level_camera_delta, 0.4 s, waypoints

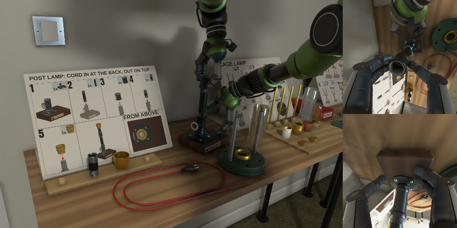R 171 389 898, -41 90 -10, 67 23 -71, 59, tips 0 -39 145, 12 37 146, -12 38 147. L 124 207 849, -13 96 26, 43 29 -86, 30, tips 0 25 145, 12 -22 146, -12 -23 146. Base. Camera 451, 2 36 93, 100 -5 0

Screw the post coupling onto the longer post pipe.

R500508497501499501509t500500500i500516502m500500500 L496500501498629501486t500485495i500508498m500511497 B500500500
